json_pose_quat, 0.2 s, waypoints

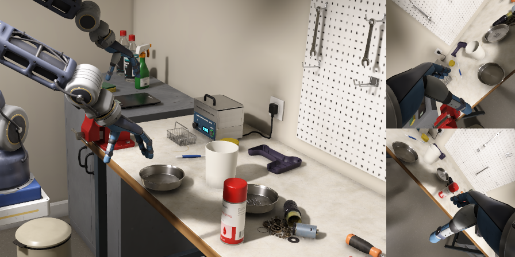R 437 -400 296, 0 0 -100, 100 0 0, 81, tips 13 -10 103, 18 89 104, 3 90 105, -11 90 102. L 627 42 363, 0 0 -100, -100 0 0, 81, tips 13 10 103, 18 -89 104, 3 -89 105, -11 -90 102. Camera -98 -1566 836, 49 80 -34, 86 -51 4
{"right": {"position": [0.437, -0.400, 0.296], "rotation": [0.000, -0.707, -0.707, 0.000], "gripper": 0.081, "thumb": [0.013, -0.010, 0.103], "index": [0.018, 0.089, 0.104], "middle": [0.003, 0.090, 0.105], "ring": [-0.011, 0.090, 0.102]}, "left": {"position": [0.627, 0.042, 0.363], "rotation": [0.000, 0.707, -0.707, 0.000], "gripper": 0.081, "thumb": [0.013, 0.010, 0.103], "index": [0.018, -0.089, 0.104], "middle": [0.003, -0.089, 0.105], "ring": [-0.011, -0.090, 0.102]}}

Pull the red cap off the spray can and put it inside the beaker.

{"right": {"position": [0.437, -0.399, 0.296], "middle": [0.003, 0.089, 0.105]}, "left": {"position": [0.627, 0.043, 0.363]}}
